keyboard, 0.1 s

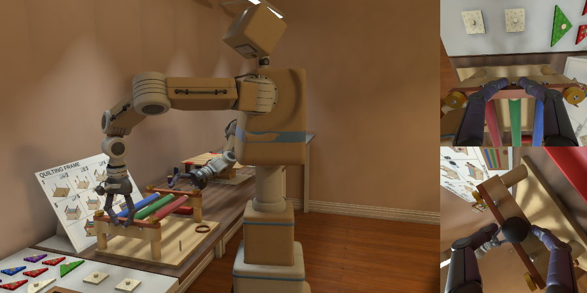R -185 435 1371, -70 29 -65, 53 82 -21, 56, tips 0 -36 145, 0 36 146. L -316 419 1045, 0 100 1, -93 0 38, 17, tips 0 17 146, 0 -17 147. Base. Camera 548, -1 18 98, 100 3 0

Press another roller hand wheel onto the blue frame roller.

-
